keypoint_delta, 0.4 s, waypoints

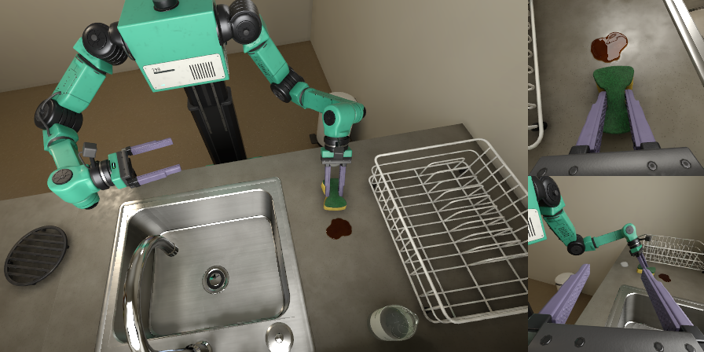R -278 510 397, 91 13 40, 40 3 -92, 80. L 146 723 387, -2 82 -57, -100 0 3, 27. Camera 1659, -8 84 53, 100 9 0

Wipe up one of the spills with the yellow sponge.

R500501498500500499500501499 L491504417504500501495500502
